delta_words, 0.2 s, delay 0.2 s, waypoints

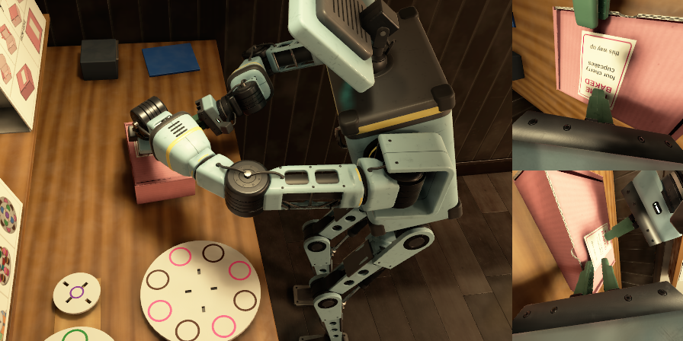R -125 1086 1105, -86 49 -16, -47 -87 -14, 16. L -226 1102 1057, -19 90 39, 20 43 -88, 0. Base. Camera 2092, 5 74 67, 100 -7 0

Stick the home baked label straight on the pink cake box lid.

R right 13 up 22 away 68 tipaway 0 open 34 L right 27 up 12 away 8 tipaway 1 open 1 B500500500
